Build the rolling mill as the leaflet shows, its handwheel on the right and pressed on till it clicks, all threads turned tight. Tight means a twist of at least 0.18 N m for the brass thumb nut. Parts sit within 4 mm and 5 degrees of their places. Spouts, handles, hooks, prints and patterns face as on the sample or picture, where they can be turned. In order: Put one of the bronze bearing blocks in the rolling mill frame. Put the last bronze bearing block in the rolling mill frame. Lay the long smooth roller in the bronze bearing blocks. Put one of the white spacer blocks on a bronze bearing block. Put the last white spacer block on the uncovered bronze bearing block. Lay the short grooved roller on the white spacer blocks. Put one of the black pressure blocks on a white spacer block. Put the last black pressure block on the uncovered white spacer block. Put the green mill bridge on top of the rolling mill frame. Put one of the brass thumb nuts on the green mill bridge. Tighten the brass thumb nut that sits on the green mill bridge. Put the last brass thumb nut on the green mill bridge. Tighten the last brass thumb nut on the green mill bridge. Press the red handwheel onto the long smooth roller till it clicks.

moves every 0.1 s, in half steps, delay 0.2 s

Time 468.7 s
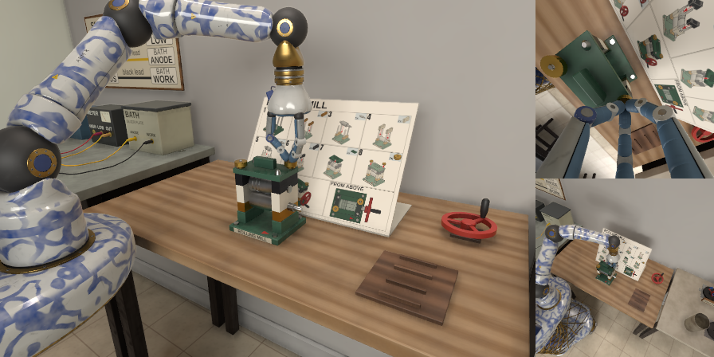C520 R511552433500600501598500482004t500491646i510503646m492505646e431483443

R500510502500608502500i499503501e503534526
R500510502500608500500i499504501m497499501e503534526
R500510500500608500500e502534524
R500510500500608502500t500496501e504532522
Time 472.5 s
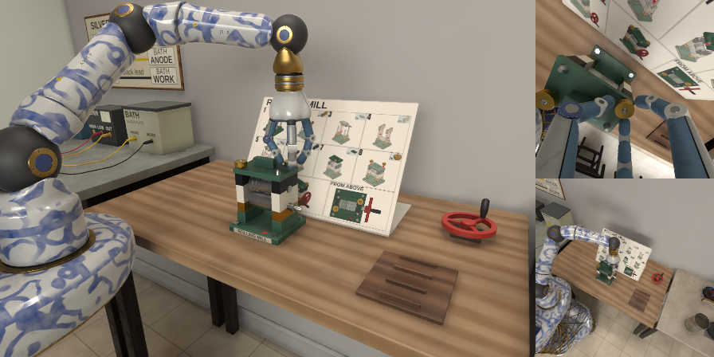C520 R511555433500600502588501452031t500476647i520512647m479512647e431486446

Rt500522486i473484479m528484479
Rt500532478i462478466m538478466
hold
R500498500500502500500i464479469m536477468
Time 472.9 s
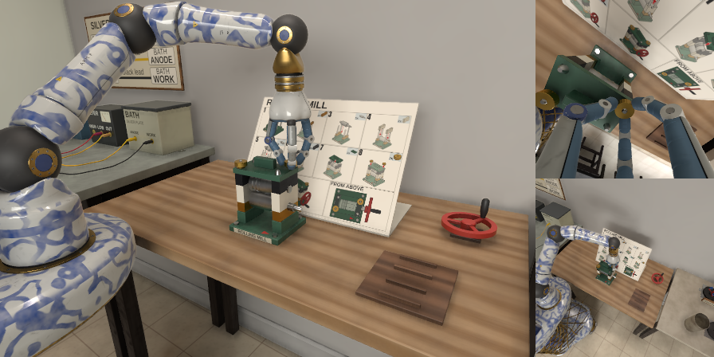C520 R511556433500600502588501452023t500481646i516510646m484510646e431486446

R500496500500514500500t500530480
R500496500500526500500e500512510
R500496498500532500500
R500496498500534500500t500525485i467485476m530477475
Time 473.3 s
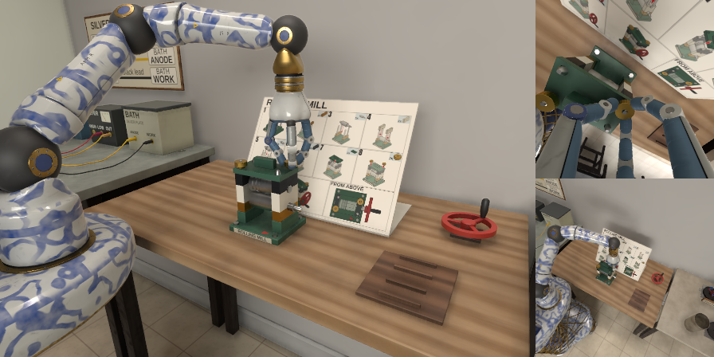C520 R511556434500600501586501449021t500482645i516508645m485511646e431487447

R500496500500534500500t500522487i469489479m525477478
R500496500500534500500t500526485i465488476m527474475
R500498500500534500500t500529482i462485471m531473470
R500498500500532500500t500530481i461484469m533473468
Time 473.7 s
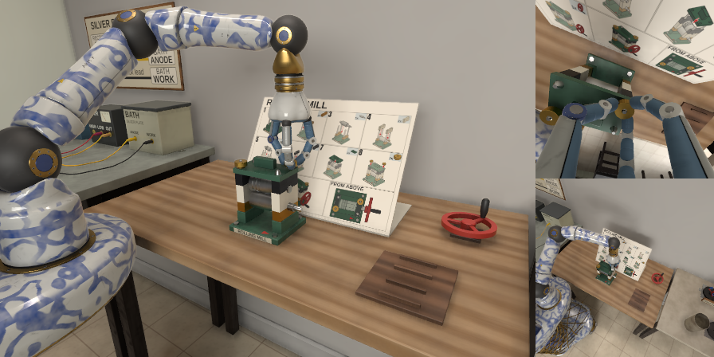C520 R511556433500600501571501430021t500481645i517507645m486512646e431489449

R500496500500532500500i461485469
R500496500500534500500m532472468e502512510
R500496500500534500500
R500496500500534500500
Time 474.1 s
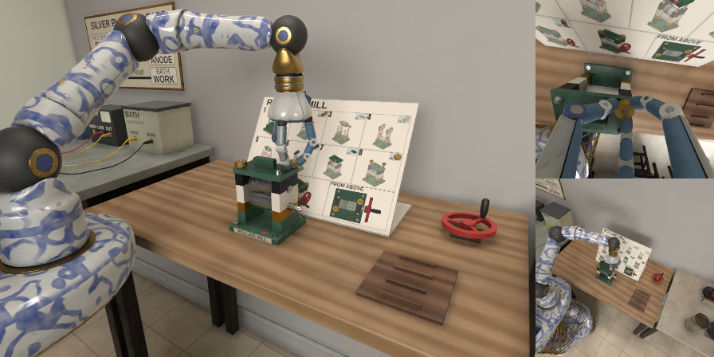C520 R510556433500600501552501415021t500482645i517506645m486512646e431491450

R500496500502534500500
R500496500500534500500i460486469m531471468
R500496500500534500500
R500496500500532500500e504512508
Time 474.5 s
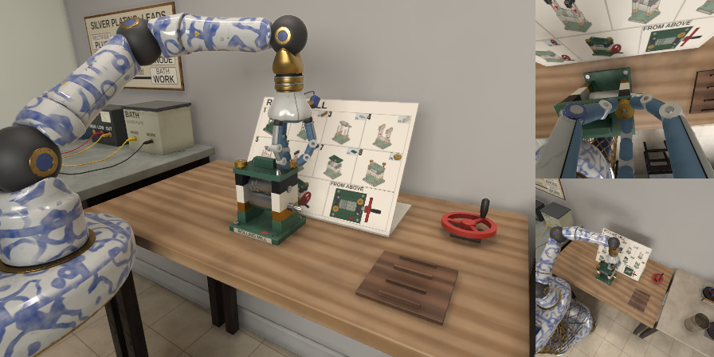C520 R510556434500600501530501405021t500482645i517506645m486512646e432493451

R500496500500520500500
R500496500500508500500i459488469m531470468
hold
hold
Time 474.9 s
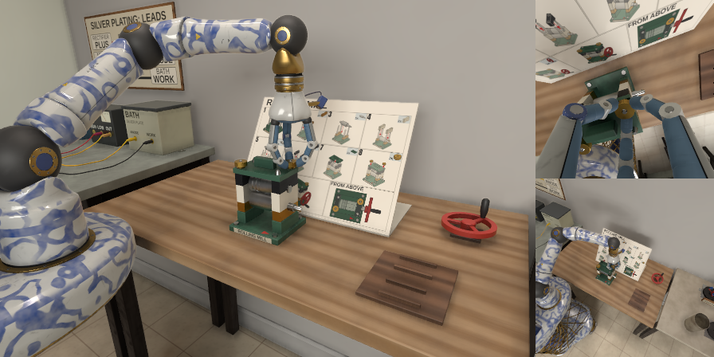C520 R510556434500600501510501401021t500482645i517506645m486512646e432495453

Rt501530480m531469467
Rt501523486i467487477m528475475
Rt500508497i488497495m510491495
Rt500499500i500501500m500501500
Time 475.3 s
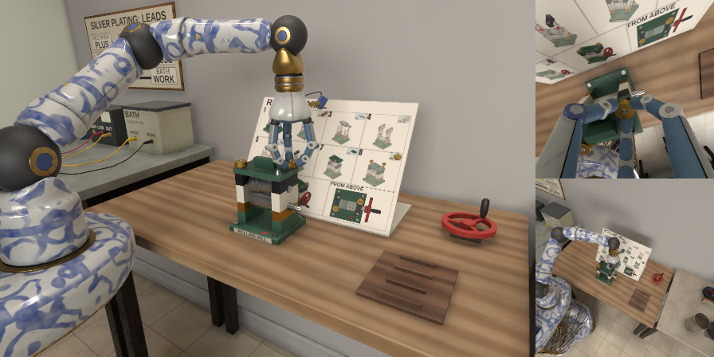C520 R510556434500600501510501401021t500482645i517507645m486511646e432495453

Rt500499500i500501500m499500500
Rt500499500i500501500m498500500
Rt500498499i501501499
Rt500496500i504503500m495501500
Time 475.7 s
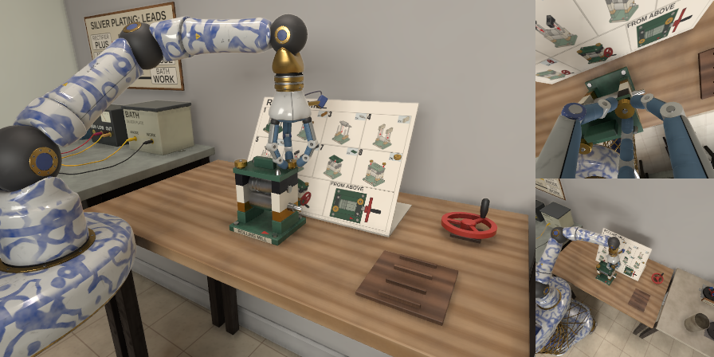C520 R511555434500600501509501400026t500479646i519507646m484514647e432495453

Rt500494500i504505500m494501499
Rt500496501m495500500
hold
hold
Ri500501500m499500500
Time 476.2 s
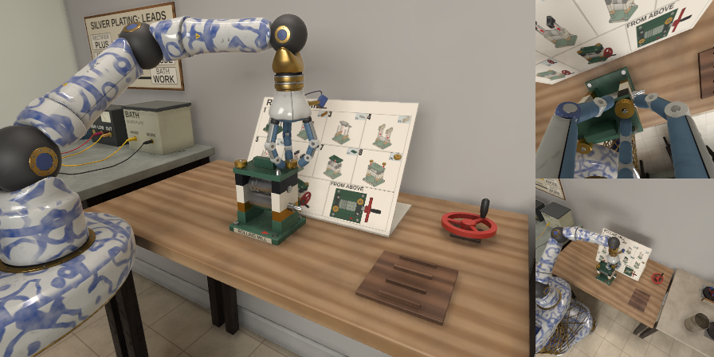C520 R510555434500600501509501400036t500474646i523512646m479514646e432495453

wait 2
R500500500500464500500
R500500500500428500500
R500498498500412498500e496478484
R500500500500412498500
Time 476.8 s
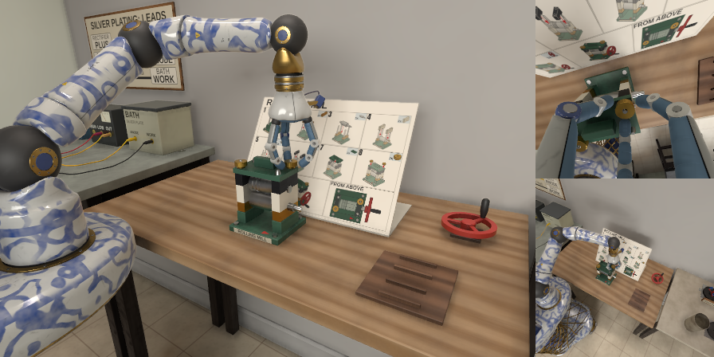C520 R510555434500600501527501404037t500473646i523513646m477514646e432494452

R500500502500412498500
R500498500500418500500
R500498498500448500500e500488490
R500500500500480500500
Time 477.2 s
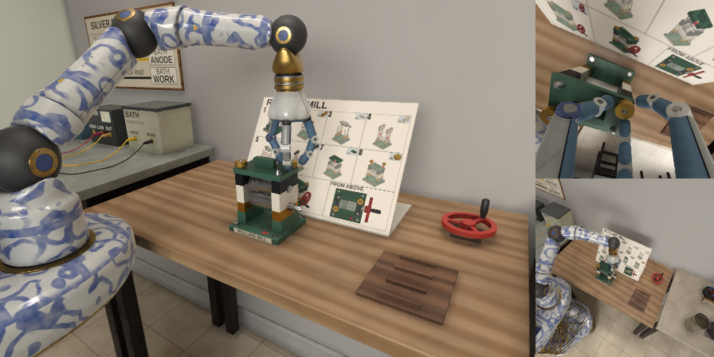C520 R511555434500600502579501439037t500473646i523513646m477514646e431488448

hold
R500500500
Rt500502500i498499500m502499500
Rt500508500i494497500m507496500
Rt500511500i490495500m510494500
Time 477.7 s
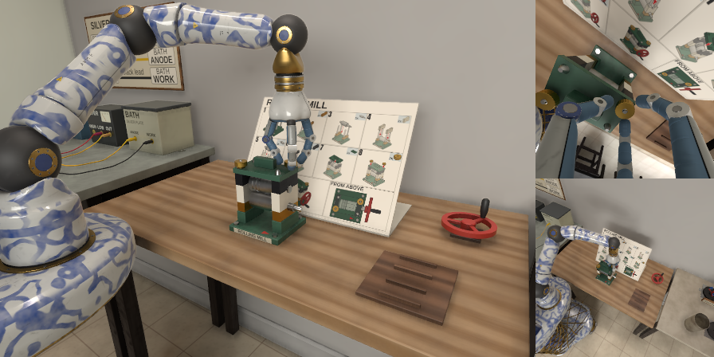C520 R510555433500600502588501452037t500473646i523513646m477514646e431487447

Rt500511500i490495500m510494500
Rt500505498i494496497m507496497
Rt500517489i479488485m522487484
Rt500528481i466480471m534480470
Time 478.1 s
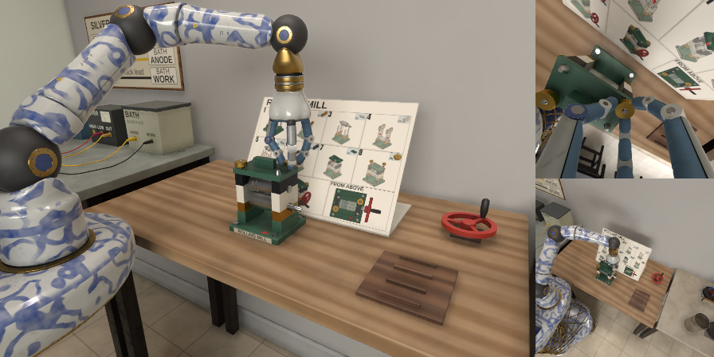C520 R510555434500600502588501452024t500481648i518510647m483510648e431487447

Rt500531479i464480468m536478467
R500498500500502500500t500530480i465481470m535479469
R500496500500514500500
R500496500500526500500m534478469
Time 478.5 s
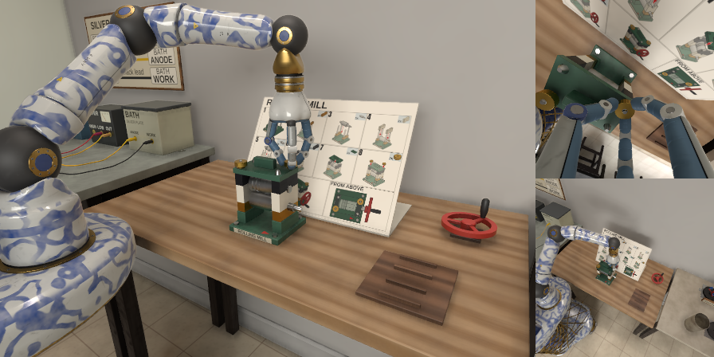C520 R510556433499600502588501452021t500482646i517509645m485510645e431487447

R500496500500532500500
R502496500500534500500
R502496500500534500500i462484470m531475470
R502496500500534500500
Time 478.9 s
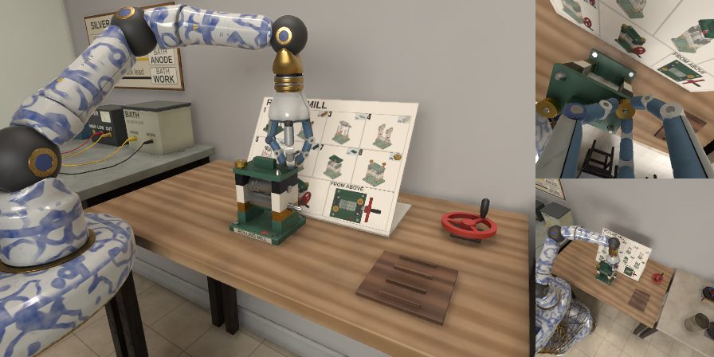C520 R510556433499600502580501439021t500482645i518507645m487512645e431488448

R500496500500536500500i462487471m530472470e500514510
R500496498500534500500i462489471m529470469
R500496498500534500500
R502496498500534500500i460491471m527467469
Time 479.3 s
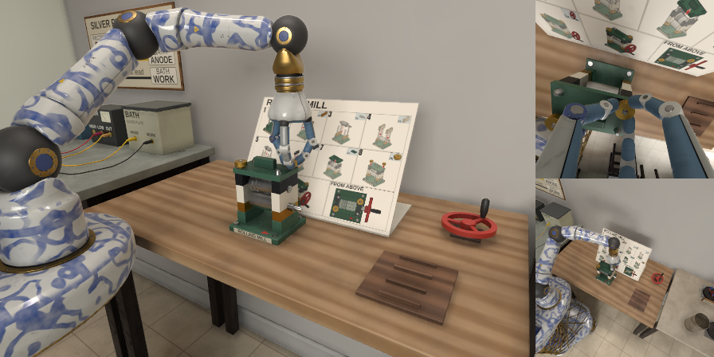C520 R510556434499600501562502422021t500483645i518504645m488515645e431490449

R502496498500534500500i460493471m526465469
R500496498500536500500
R500496498500536500500t501528481i460495472m526464468
R500496498500534500500e502512510
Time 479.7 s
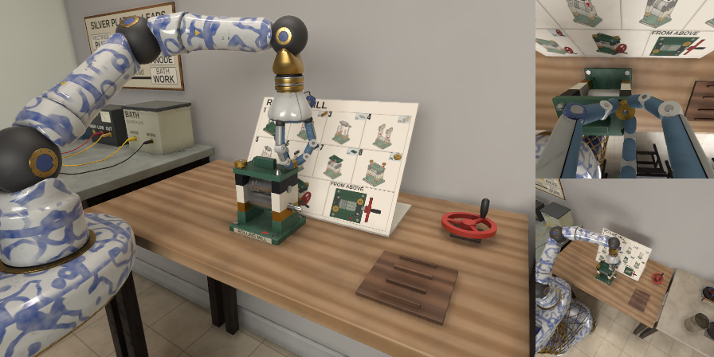C520 R510556434499600502542502409021t500483645i518502644m489516645e432492451

R500494498500534500500t501528481i459496472m524462469
R500496498500534500500t501529481i459497472m525462467
R500496498500522500500
R500496498t501529481i459497472m525463468
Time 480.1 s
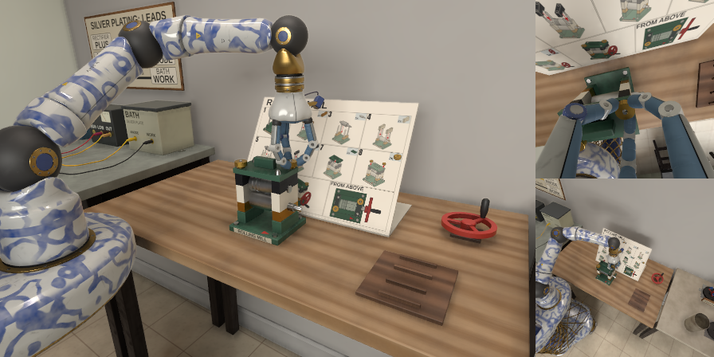C520 R510556434499600502519502402021t500482645i518503644m488514645e432494452

Rt501529481i461497473
Rt501529481i461498474
Rt501523487i469496481m524469475
Rt500508497i490498496m510491495
Rt500499500i501499500m500500501
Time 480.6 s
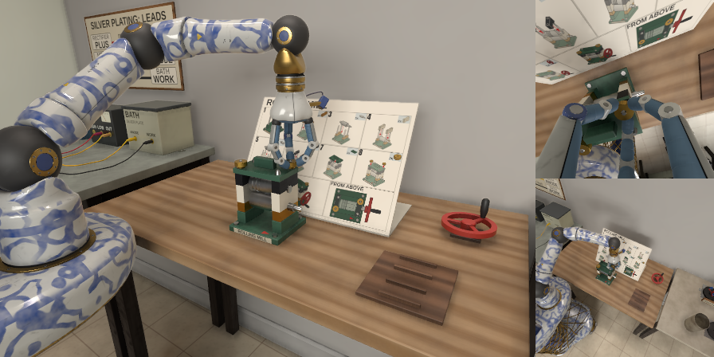C520 R511556434500600502510502401020t500482645i515505644m486514645e433495452

Rt500499500i501500500m499500500
Rt500499499i500501499m498500499
Rt500499499i500502499m497500499
Rt500498499i501503499m496501499
Rt500498499m497501500
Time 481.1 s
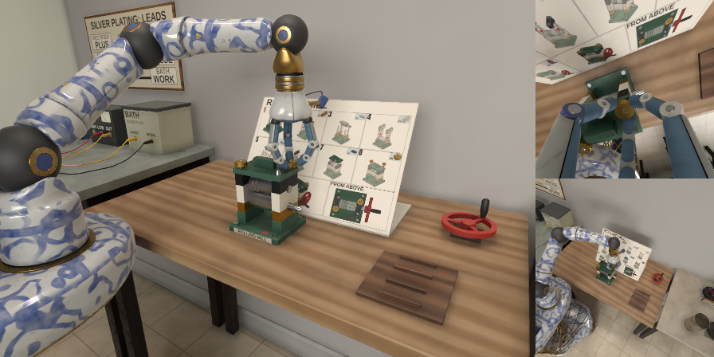C520 R511556434500600502509502400026t500479646i519504645m485516646e432494452

Rt500498500
Rt500500501
hold
Rt500501500
hold
R500500500500494500500
R500500500500464498500
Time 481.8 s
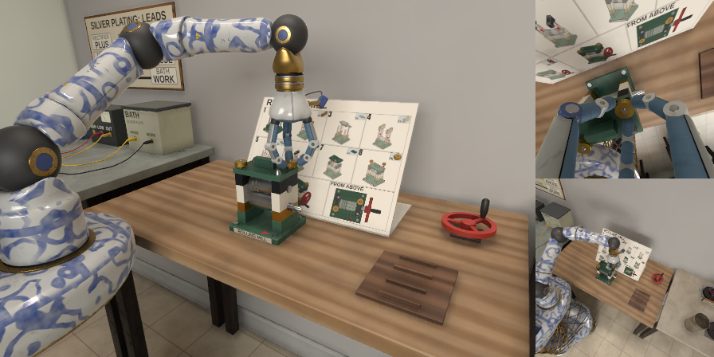C520 R510555433499600502509502400030t500477645i520507644m482516645e432494452

R500498500500432498500e496484490
R500498500500416498500t500499501i501502501m498499501
R500500500500412500500t500498501i502503502m497498501
R500500500500412500500e498478482
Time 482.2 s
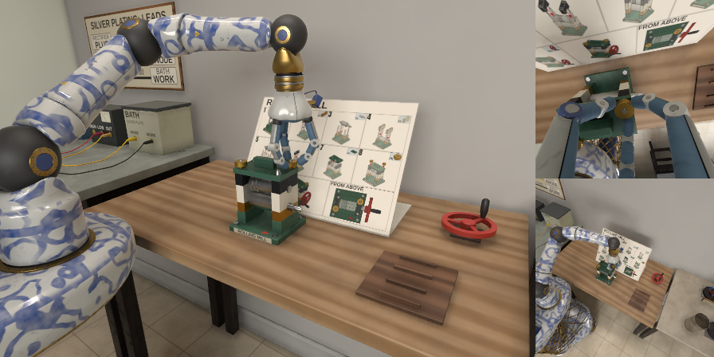C520 R511555433500600502534502406030t500477645i520507644m482516645e432492451

R500500500500416498500t500498500i502503501m498499500
R500500500500448498500i501503501m498499501
R500498500500482500500t500498501i501503501
Rm498499501
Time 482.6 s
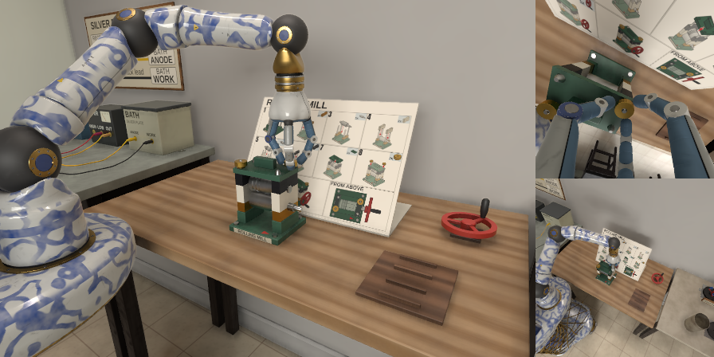C520 R511556433500600502583501445034t500475646i522510646m479514646e431488447

hold
Rt500503500i498499500m502498500
Rt500509500i493496500m508495500
Rt500513500i489494500m511494500
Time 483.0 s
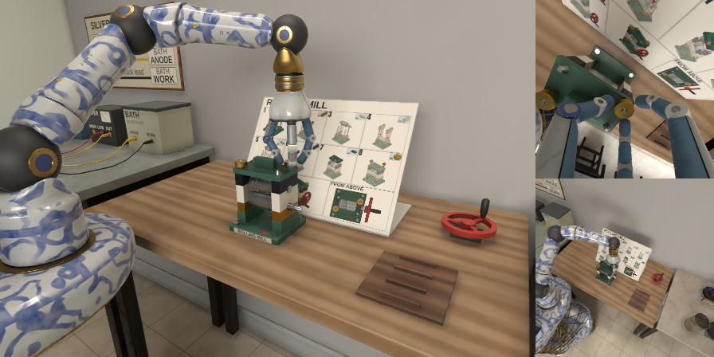C520 R511555433500600502588501452037t500473647i523513647m477513647e431487447

Rt500504499i496498498m505497498
R500500500t500513492i484491490m517490489
Rt500525484i470482477m530482476
R500500500500502500500t500532478i464479468m537479467
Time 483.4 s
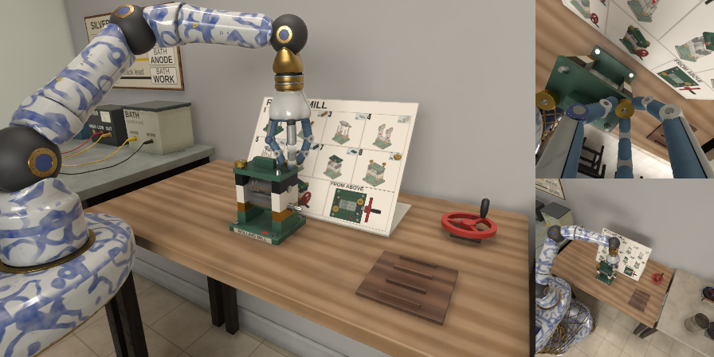C520 R511555434500600502588501452024t500480648i517510648m482510648e431487447

R500498500500512500500i465479469
R500496500500526500500t500530480m536480469
R500496500500532500500
R500496500500532500500m535478469
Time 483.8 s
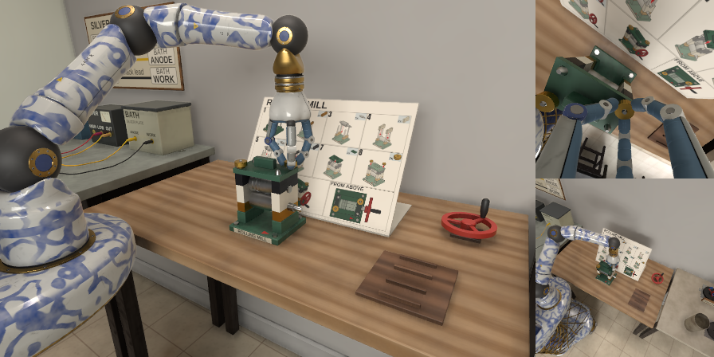C520 R511556434500600502586501449021t500482645i515509645m484509645e431487447

R500496500500534500500
R502496500500534500500i462483470m532476470e502514512
R502496500500534500500
R502496500500534500500i460486469m530473471
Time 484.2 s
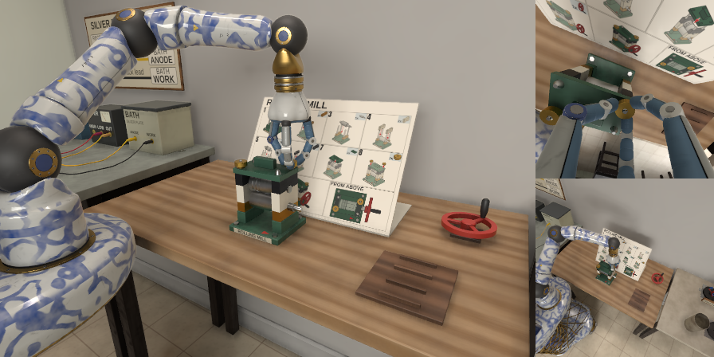C520 R510556433500600501571501430021t500482645i518506645m487512645e431489448

R502496500500534500500
R502496500500534500500i459488469m527470471
R500496498500536500500i461490470m528468469
R500496498500536500500t500526484i463494475m524468473
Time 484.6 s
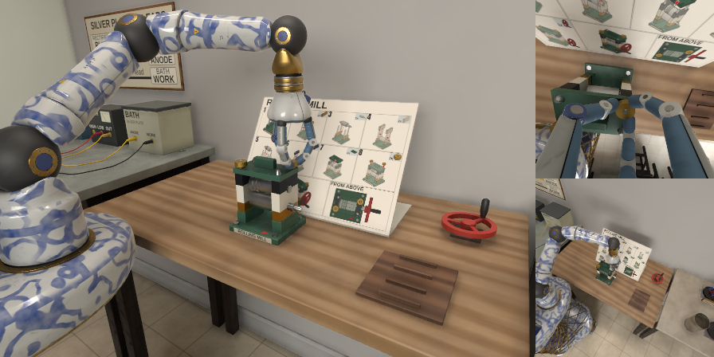C520 R510556434500600501553501415020t500482645i518503645m489515645e431491450

R500496498500534500500t501529481i460494472m526465469
R498496498500534500500t501529481m526464468e502514508
R498496498500534500500t501529481i461497473m525462468
R498494498500532500500t501529480i460499473m523461468
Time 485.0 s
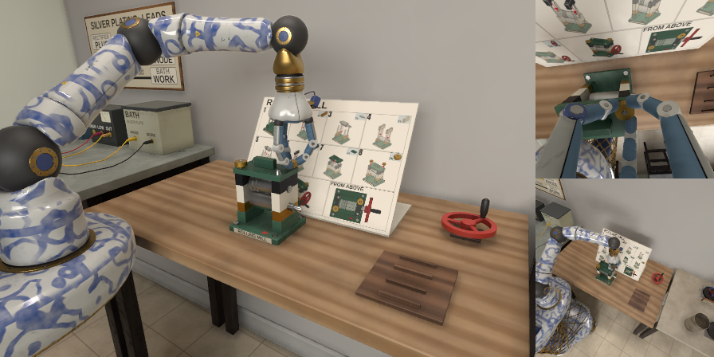C520 R511556434500600501530501405020t500483645i517500644m490517645e432493451

R496494496500522500500t501529481i462501475m522459468
Rt501529481i463504476m522458468
Rt501529481i463505477m521456467
Rt501529481i463506477m520455467
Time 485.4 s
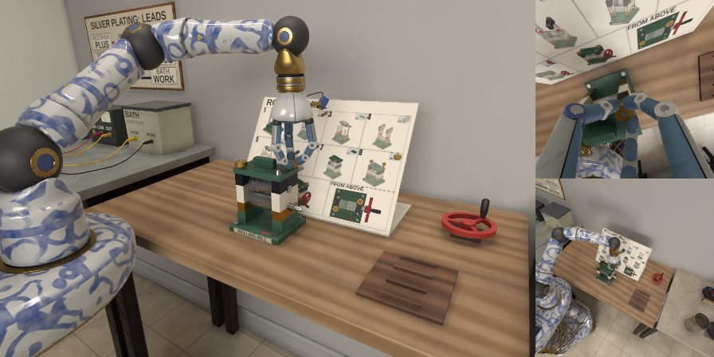C520 R511556434500600501510501401018t500483644i514498643m491519644e433495453

Rt501523487i470505484m523463471
Rt500508496i489501495m511485492
Rt500499500i501500500m500500501
Rt500499500i500501500m499501500
Rt500499499i499502499m497500500
Rt500499499i499503499m497500499
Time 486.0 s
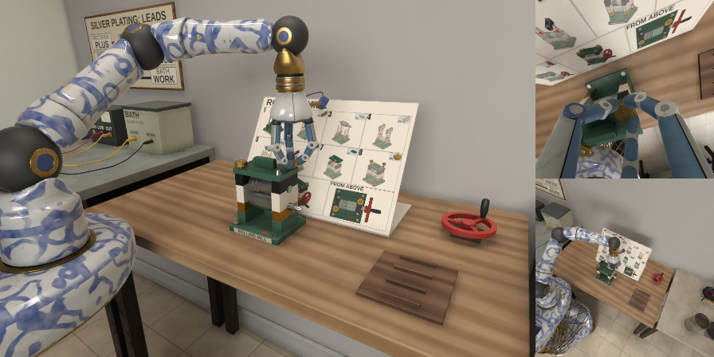C520 R511556434500600501509501400022t500482645i517497644m492519644e432495453

Rt500496500i503506500m493500501
Rt500493501i507509502m490497502
Rt500493502i505515503m490495502
Rt500497501i503512502
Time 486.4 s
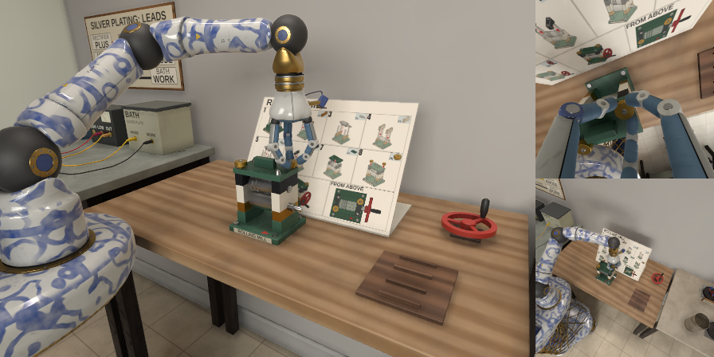C520 R511555434500600501509501400027t500478645i520499644m488520644e432495453

Rt500500501i500506501m496497501
hold
hold
Rm499499500
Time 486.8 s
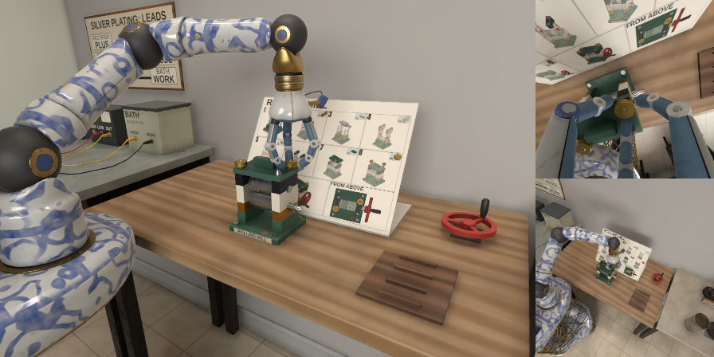C520 R511555433500600501509501400038t500473646i524513646m479515646e432495453

hold
R500500500500494500500
R500500500500464500500
R500500500500432500500e498484490
R500498500500416500500
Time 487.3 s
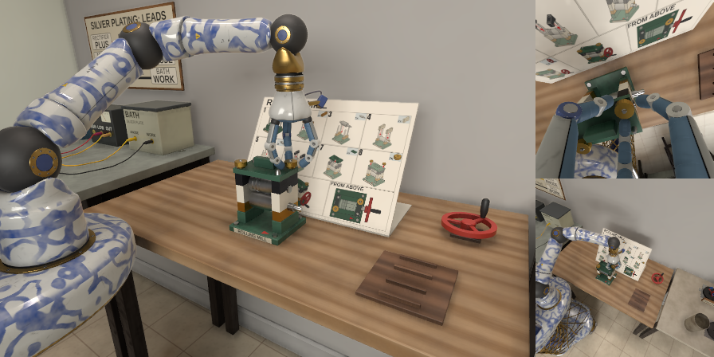C520 R511556434500600501514501401038t500473647i523513646m477513647e432495453

R500500500500412500500
R500500500500412498500e496476482
R498500500500418498500
R498498502500448500500
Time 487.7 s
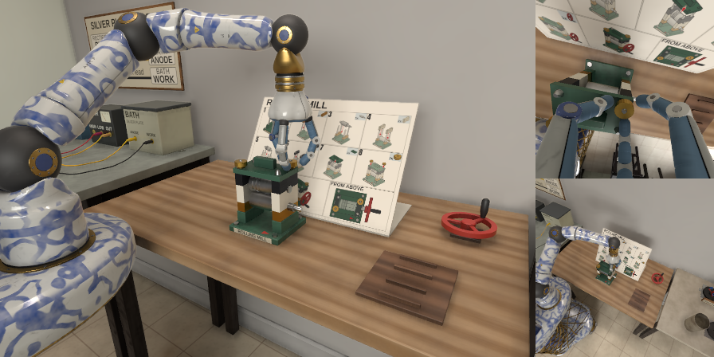C520 R511556433499600501568501427038t500473647i523513646m477513647e432490449

R500498500500480500500
hold
hold
Rt500503500i498499500m503498500
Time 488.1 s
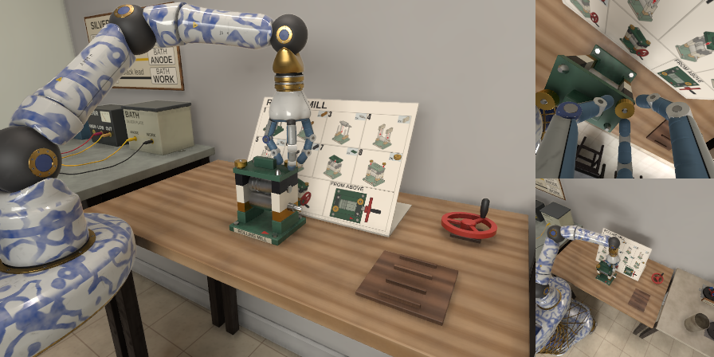C520 R511555433500600501588501452038t500473647i523513646m477513647e431487447

Rt500509500i493497500m508496500
Rt500512500i490495500m511494500
Rt500510500i490495500m509495500
Rt500506497i494497497m508495496
Rt500518489i479487486m523486484
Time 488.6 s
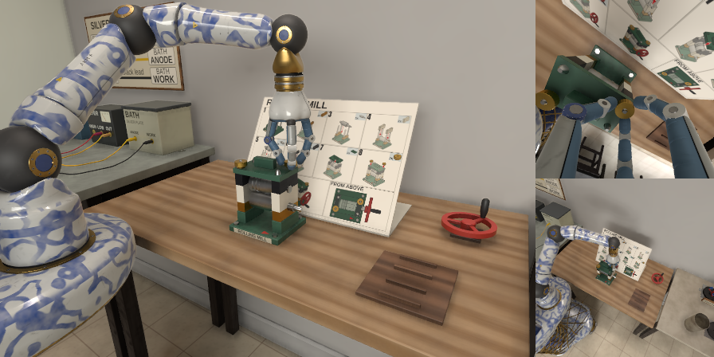C520 R510555434500600501588501452025t500480647i518511647m482511647e431487447

R500502500500502500500t500529480i467480472m535479469
R500500500500512500500t500526485i471483479m531482476
R500498500500526500500t500526484i470482477m532482475
R502498500500532500500t500529482i467480473m535480471
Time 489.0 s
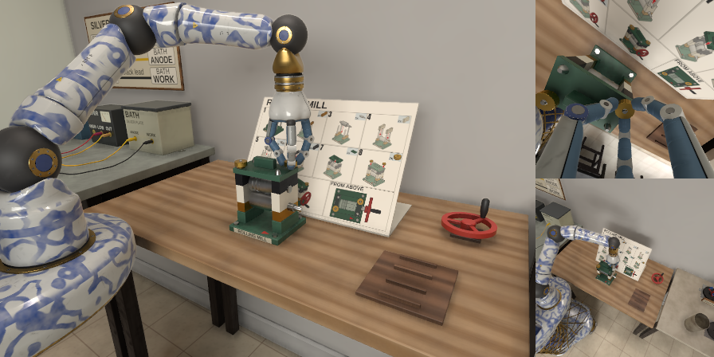C520 R510556434500600501587501451021t500482646i516510646m484509647e431487447

R502498500500534500500t500526484i470483477m531480475e502512510
R502498500500534500500t500529482i466483473m533477471
R502498500500532500500t500532478i462483468m534475467
R502498500500532500500t500531479i461484468m533473467
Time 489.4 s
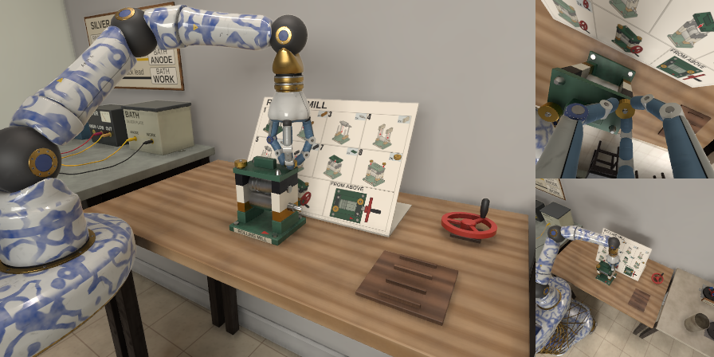C520 R510556433500600501575501434021t500482646i518507646m486511646e431489448

R502496500500534500500i460486468m532472468
R504496500500536500500i459487468m530471468e502514510
R504496500500536500500i458489468m529469469
R504496500500534500500
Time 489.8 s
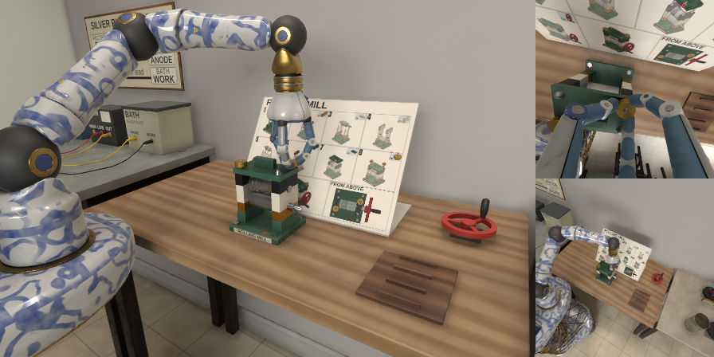C520 R510556433499600501558501418021t500483646i520504645m490514645e431490450

R500496498500534500500t500526484i465495478m523467475
R500496498500534500500t501525485i466498480m521466476
R500496498500534500500t501528482i462498476m524463470
R500496496500534500500t501531479i460497472m527461465
